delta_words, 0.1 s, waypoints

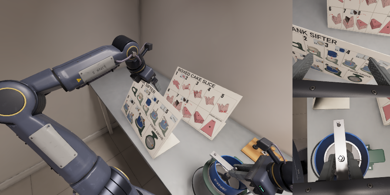R 311 498 175, -30 87 39, 80 1 60, 23. L 12 364 504, 35 87 35, 71 0 -71, 110. Base. Head 35 42. Camera 722, 0 67 74, 100 0 0

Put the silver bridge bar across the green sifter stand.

R right 0 tipaway 0 close 23 L left 1 near 1 tipaway 0 B501500500 E498500
